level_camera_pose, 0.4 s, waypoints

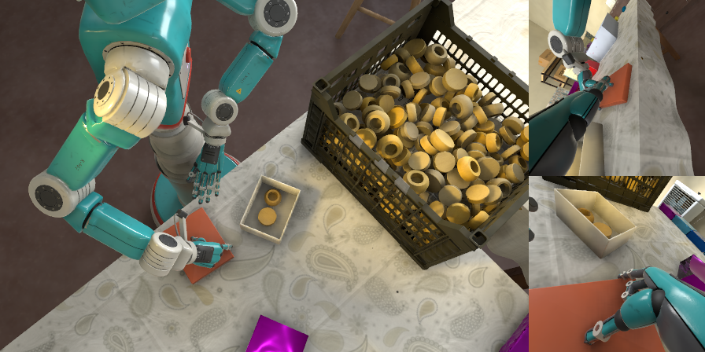R -108 913 175, -3 92 39, 97 13 -22, 49, tips 8 -10 80, 11 70 82, 4 29 49, -7 26 44, -14 26 39. L -121 887 317, -4 98 -17, 24 17 96, 20, tips 36 -68 49, 18 -95 64, 2 -101 67, -12 -96 64, -27 -82 55. Camera 929, 0 94 34, 100 0 0
R473728294497592539597513478049t500500500i500500500m500500500r500500500l500500500 L470722329496598483524517596020t500500500i500500500m500500500r500500500l500500500

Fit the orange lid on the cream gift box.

R473728292508592538588511454032t504513503i497499500r500500499 Ll501501500
